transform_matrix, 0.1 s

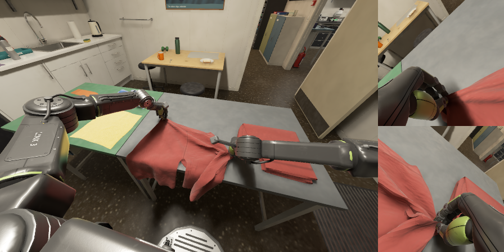R 468 -81 835, 0 1 -100, 100 -8 0, 0, tips 15 49 121, 23 57 125, 4 57 126, -12 51 122, -28 53 110. L 634 327 832, 1 -1 -100, -100 8 -1, 0, tips 18 -47 121, 23 -58 126, 3 -51 123, -12 -50 122, -28 -52 109. Base. Head 15 44. Camera 103 23 1332, 70 19 -69, 26 -97 0
right matrix: 0.080 0.997 0.003 0.468 0.997 -0.080 0.007 -0.081 0.007 0.002 -1.000 0.835; gripper: 0.000; thumb: 0.015 0.049 0.121; index: 0.023 0.057 0.125; middle: 0.004 0.057 0.126; ring: -0.012 0.051 0.122; little: -0.028 0.053 0.110
left matrix: -0.084 -0.996 0.007 0.634 -0.996 0.084 -0.010 0.327 0.010 -0.007 -1.000 0.832; gripper: 0.000; thumb: 0.018 -0.047 0.121; index: 0.023 -0.058 0.126; middle: 0.003 -0.051 0.123; ring: -0.012 -0.050 0.122; little: -0.028 -0.052 0.109
base: 0.000 0.000 0.000
head: 0.262 0.763

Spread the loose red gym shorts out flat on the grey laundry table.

right matrix: 0.080 0.997 0.003 0.471 0.997 -0.080 0.004 -0.080 0.004 0.002 -1.000 0.838; thumb: 0.020 0.078 0.102; index: 0.019 0.034 0.115; middle: 0.005 0.045 0.120
left matrix: -0.083 -0.996 0.011 0.635 -0.996 0.083 -0.009 0.328 0.008 -0.011 -1.000 0.835; thumb: 0.021 -0.078 0.102; index: 0.019 -0.033 0.114; middle: 0.005 -0.045 0.119
